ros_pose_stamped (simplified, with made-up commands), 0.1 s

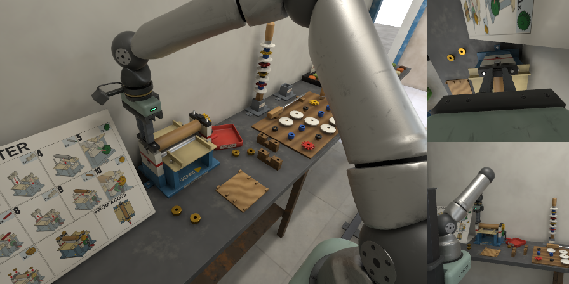R 599 45 179, 0 0 -100, 100 0 0, 19. Base. Camera 111 284 569, 55 -56 -62, -70 -72 2
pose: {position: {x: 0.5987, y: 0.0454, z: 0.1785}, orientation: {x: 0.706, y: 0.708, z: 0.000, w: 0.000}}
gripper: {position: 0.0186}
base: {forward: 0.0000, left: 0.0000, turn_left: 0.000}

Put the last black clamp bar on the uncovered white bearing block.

pose: {position: {x: 0.5988, y: 0.0453, z: 0.1759}, orientation: {x: 0.707, y: 0.707, z: 0.001, w: 0.001}}
gripper: {position: 0.0000}
base: {forward: 0.0000, left: 0.0001, turn_left: 0.000}
